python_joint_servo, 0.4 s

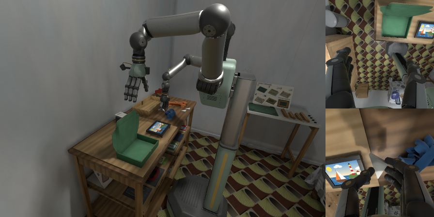R joints 95 37 -121 105 -59 -5 -107, 495 -194 137, 4 3 -100, -11 -99 -3, 22, tips 0 -21 145, 23 21 147, 0 19 147, -23 17 146. L joints 9 139 1 117 -73 48 -149, 367 446 523, 0 0 -100, 0 -100 0, 126, tips 0 76 145, 23 -74 147, 0 -74 147, -23 -74 147. Torso joints 860. Base. Camera -23 1080 798, 34 -84 -43, -91 -40 6
right.servo_j([1.655, 0.644, -2.113, 1.834, -1.034, -0.086, -1.873])
right.gripper.move(0.022)
right.move_thumb(0.000, -0.021, 0.145)
right.move_index(0.023, 0.021, 0.147)
right.move_middle(0.000, 0.019, 0.147)
right.move_ring(-0.023, 0.017, 0.146)
left.servo_j([0.152, 2.430, 0.015, 2.037, -1.281, 0.835, -2.609])
left.gripper.move(0.126)
left.move_thumb(0.000, 0.076, 0.145)
left.move_index(0.023, -0.074, 0.147)
left.move_middle(0.000, -0.074, 0.147)
left.move_ring(-0.023, -0.074, 0.147)
torso.move(0.860)
base.move(0.000, 0.000, 0.000)

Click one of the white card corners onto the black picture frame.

right.servo_j([1.621, 0.433, -2.152, 1.700, -0.958, -0.035, -2.374])
right.gripper.move(0.019)
right.move_thumb(0.000, -0.019, 0.144)
right.move_index(0.023, 0.019, 0.147)
right.move_middle(0.000, 0.017, 0.147)
right.move_ring(-0.023, 0.017, 0.147)
